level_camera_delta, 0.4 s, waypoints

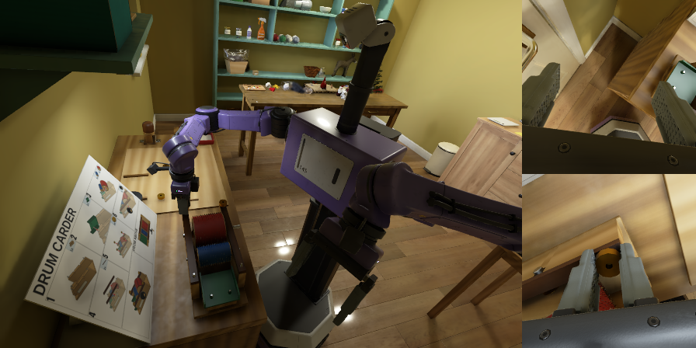R -172 589 598, 0 100 0, -5 0 100, 25. L 146 403 236, -37 87 -33, -67 0 74, 94. Base. Camera 698, 7 58 81, 99 -13 0

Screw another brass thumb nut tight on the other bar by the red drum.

R501500500500609500495 L501500500500500500500 B500500500
